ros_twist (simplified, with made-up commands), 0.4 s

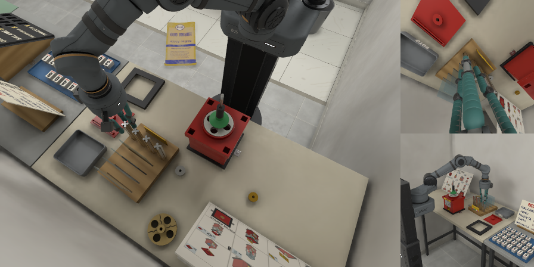R 607 -179 134, -1 0 -100, -100 8 1, 34. Base. Camera 755 191 754, -35 -21 -91, -50 86 -1

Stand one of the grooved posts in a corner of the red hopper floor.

twist: {linear: {x: -0.001, y: 0.001, z: -0.015}, angular: {x: 0.00, y: 0.00, z: 0.00}}
gripper: {position: 0.034}
cmd_vel: {linear: {x: 0.000, y: 0.000}, angular: {z: 0.000}}
